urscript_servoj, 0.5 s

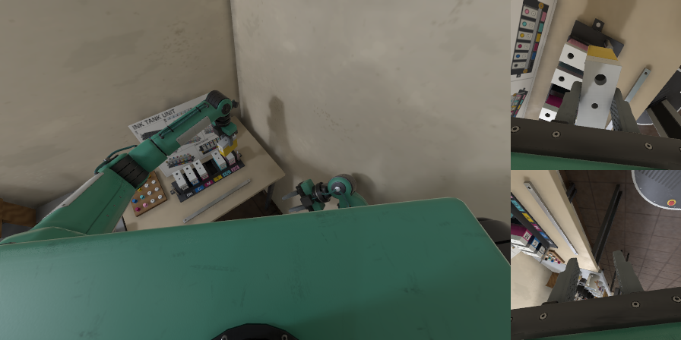R joints -21 24 -4 130 -120 86 -101, 316 -160 185, 4 67 -74, -82 -40 -41, 44. L joints 53 17 -62 78 52 -96 5, 635 69 206, 0 0 -100, -73 -69 0, 36. Torso joints 855. Base. Head -6 61. Camera 120 -8 828, 49 -5 -87, -11 -99 0
servoj([-0.3645, 0.4135, -0.0772, 2.2640, -2.1028, 1.5077, -1.7698]) # right
rq_move(154) # right
servoj([0.9323, 0.2886, -1.0903, 1.3685, 0.9146, -1.6732, 0.0796]) # left
rq_move(172) # left
set_torso([0.855])
set_base([0.000, 0.000, 0.0000])
set_head([-0.1056, 1.0575])

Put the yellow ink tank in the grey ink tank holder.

servoj([-0.3638, 0.4136, -0.0773, 2.2648, -2.1032, 1.5085, -1.7686]) # right
servoj([0.7884, 0.4118, -0.9174, 1.5154, 0.8399, -1.7429, 0.8506]) # left
rq_move(255) # left
set_base([0.000, 0.000, -0.0002])
set_head([-0.1043, 1.0575])
